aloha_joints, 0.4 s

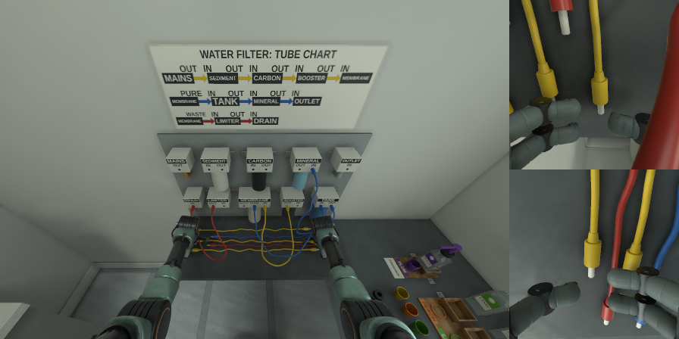R joints 17 3 63 -9 -75 -5, 515 -316 26, 7 -21 -97, 99 11 5, 22, tips 0 -20 129, 12 19 131, -12 19 131. L joints 17 3 62 -10 -75 -5, 516 309 26, 7 21 -98, -99 12 -5, 22, tips 0 20 129, 12 -19 130, -12 -19 130. Torso joints 891. Base. Head 0 41. Camera 138 0 861, 75 0 -66, 0 -100 0
[0.296, 0.046, 1.091, -0.168, -1.313, -0.087, 0.17, 0.000, 0.020, 0.129, 0.012, -0.019, 0.130, -0.012, -0.019, 0.130, 0.293, 0.059, 1.093, -0.161, -1.312, -0.084, 0.17, 0.000, -0.020, 0.129, 0.012, 0.019, 0.131, -0.012, 0.019, 0.131, 0.891, 0.000, 0.000, 0.000, 0.001, 0.714]

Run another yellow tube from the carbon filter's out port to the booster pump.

[0.294, 0.044, 1.091, -0.171, -1.312, -0.086, 0.17, 0.000, 0.021, 0.129, 0.012, -0.019, 0.130, -0.012, -0.018, 0.130, 0.293, 0.053, 1.087, -0.165, -1.308, -0.081, 0.17, 0.000, -0.020, 0.129, 0.012, 0.019, 0.131, -0.012, 0.019, 0.131, 0.891, 0.000, 0.000, 0.000, 0.001, 0.716]
